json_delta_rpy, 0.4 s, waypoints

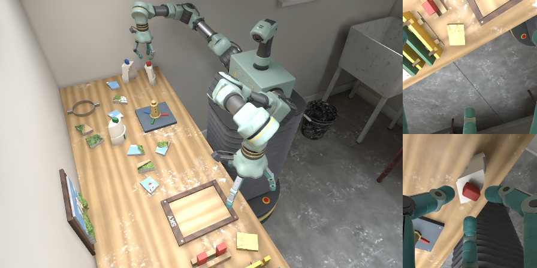R 417 -499 176, 0 1 -100, -100 3 0, 41, tips 0 -29 147, 24 14 146, -25 14 147. L 393 498 304, 0 0 -100, 0 -100 0, 142, tips 0 82 147, 71 -41 147, -71 -41 147. Base. Camera 704 852 994, -29 -62 -73, -92 40 2

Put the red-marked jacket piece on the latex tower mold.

{"right": {"position": {"x": -1.7, "y": 5.9, "z": -37.5}, "grip": 0.12, "thumb": {"thumb_x": 0.0, "thumb_y": 7.3, "thumb_z": -0.1}, "index": {"index_x": -6.2, "index_y": -3.1, "index_z": -0.1}, "middle": {"middle_x": 6.3, "middle_y": -4.2, "middle_z": -0.1}}, "left": {"position": {"x": 0.1, "y": 0.0, "z": 0.0}, "rotation": {"roll": -0.1, "pitch": -0.1, "yaw": 0.0}}}
